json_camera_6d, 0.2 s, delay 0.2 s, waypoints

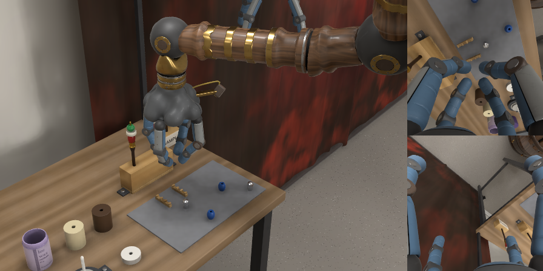R 184 -287 1488, 0 84 55, -73 37 -57, 195, tips 0 -110 179, 109 0 179, 0 109 179, -109 0 179. L -69 42 1234, -2 84 55, 91 23 -33, 26, tips 0 23 178, 23 0 178, 0 -22 178, -22 0 178. Camera 852, 0 -84 -55
{"right": {"position": [0.184, -0.287, 1.488], "rotation": [0.684, 0.400, -0.610, -0.730, 0.372, -0.573], "gripper": 0.195, "thumb": [0.000, -0.110, 0.179], "index": [0.109, 0.000, 0.179], "middle": [0.000, 0.109, 0.179], "ring": [-0.109, 0.000, 0.179]}, "left": {"position": [-0.069, 0.042, 1.234], "rotation": [0.404, -0.497, 0.768, 0.915, 0.234, -0.330], "gripper": 0.026, "thumb": [0.000, 0.023, 0.178], "index": [0.023, 0.000, 0.178], "middle": [0.000, -0.022, 0.178], "ring": [-0.022, 0.000, 0.178]}}

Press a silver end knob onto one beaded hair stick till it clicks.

{"right": {"position": [0.184, -0.287, 1.488], "rotation": [0.684, 0.401, -0.610, -0.730, 0.373, -0.573], "gripper": 0.195, "thumb": [0.000, -0.110, 0.179], "index": [0.109, 0.000, 0.179], "middle": [0.000, 0.109, 0.179], "ring": [-0.109, 0.000, 0.179]}, "left": {"position": [-0.042, 0.106, 1.253], "rotation": [0.462, -0.486, 0.742, 0.887, 0.256, -0.385], "gripper": 0.025, "thumb": [0.000, 0.023, 0.178], "index": [0.023, 0.000, 0.178], "middle": [0.000, -0.022, 0.179], "ring": [-0.023, 0.000, 0.178]}}
